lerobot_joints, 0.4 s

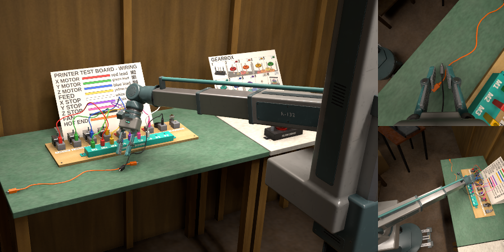R joints -24 81 187 186 33 -92 71, 716 432 875, -37 42 -83, 76 65 -1, 24. Torso joints 708. Base. Camera -798 1046 1691, 79 -47 -40, -49 -87 4
{"j1.pos": -24.1, "j2.pos": 80.7, "j3.pos": 186.6, "j4.pos": 186.3, "j5.pos": 32.5, "j6.pos": -91.6, "j7.pos": 71.3, "grip.pos": 25, "t1.pos": 707.8, "forward.pos": 0.0, "left.pos": 0.0, "turn_left.pos": 0.0}

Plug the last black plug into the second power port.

{"j1.pos": -24.0, "j2.pos": 80.5, "j3.pos": 186.1, "j4.pos": 185.8, "j5.pos": 33.5, "j6.pos": -91.1, "j7.pos": 71.7, "grip.pos": 25, "t1.pos": 707.8, "forward.pos": -0.1, "left.pos": 0.0, "turn_left.pos": 0.0}
